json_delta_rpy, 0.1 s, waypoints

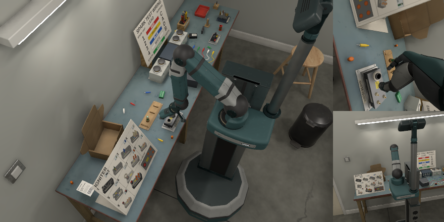R 13 -367 103, -39 3 -92, 43 -88 -21, 28, tips 15 18 125, 15 79 125, 6 44 74. Base. Camera 933 35 1614, -52 -24 -82, -41 91 0

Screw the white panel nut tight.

{"arm": {"position": {"x": 5.5, "y": 2.1, "z": 13.1}, "rotation": {"roll": 9.1, "pitch": 9.0, "yaw": 25.6}, "grip": 0.12, "thumb": {"thumb_x": 0.2, "thumb_y": 11.5, "thumb_z": 0.0}, "index": {"index_x": 0.2, "index_y": -15.8, "index_z": 0.1}, "middle": {"middle_x": 0.0, "middle_y": 0.0, "middle_z": -0.1}}, "base": {"forward": 0.1, "left": 0.0, "turn_left": 0.0}}
